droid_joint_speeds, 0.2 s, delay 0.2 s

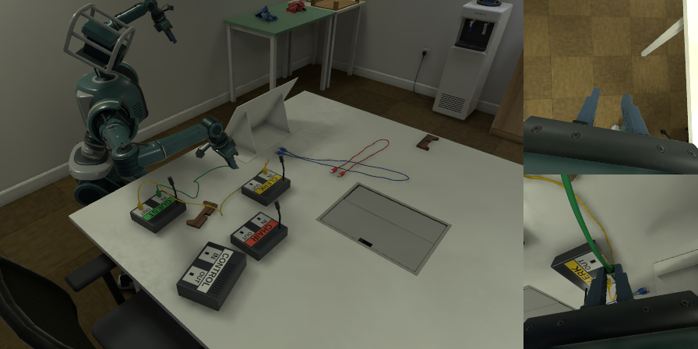R joints 120 80 -115 106 -84 72 1, 465 -386 136, 33 16 -93, -42 91 0, 14. L joints 39 118 -11 100 110 -91 21, 327 533 347, 39 14 -91, 34 -94 0, 35. Torso joints 255. Base. Camera 276 -1582 983, 20 78 -60, 97 -25 0

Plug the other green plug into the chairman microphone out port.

[0.01, -0.14, 0.05, -0.36, -0.01, 0.52, 0.87, 0.93, 0.00, 0.00, 0.00, 0.00, 0.00, 0.00, 0.00, 0.68, 0.000, 0.000, 0.000, 0.00]
